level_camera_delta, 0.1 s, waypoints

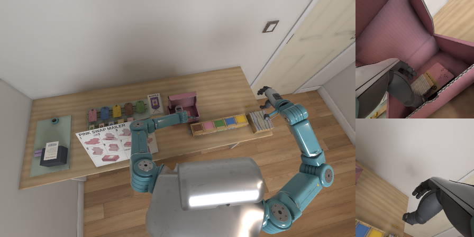R 455 736 444, -2 95 31, -6 -31 95, 55, tips 15 12 124, 21 82 125, 4 82 126. L 39 1113 532, 0 100 0, 23 0 -97, 64, tips 15 -7 124, 21 -86 126, 4 -86 125. Base. Camera 1151, 2 91 41, 100 -2 0

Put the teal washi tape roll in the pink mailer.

R500500500501500500501t500500500i500500500m500500500 L500434489500500500501t500500500i500500500m500501500 B500500500
